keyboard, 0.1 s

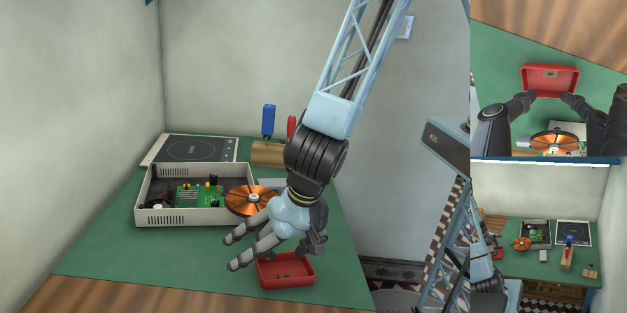R 131 488 555, -4 97 25, -99 0 -17, 45, tips 0 -35 176, 30 123 158, 0 33 179, -30 124 157. Base. Camera 557, 2 43 90, 100 -4 0

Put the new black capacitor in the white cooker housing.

> d7 r7 w17 q2 x1
